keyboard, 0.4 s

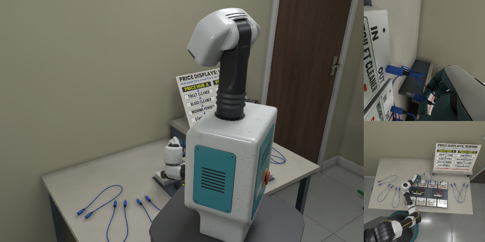R 22 804 1387, 62 49 61, -67 -8 74, 0, tips 18 35 107, 19 55 108, 6 45 62, -10 43 55, -22 42 51. Base. Camera 899, 1 42 91, 100 -2 0

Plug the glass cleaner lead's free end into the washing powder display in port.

> f1 w1 x1 thumb 0 -5 3 index -1 4 3
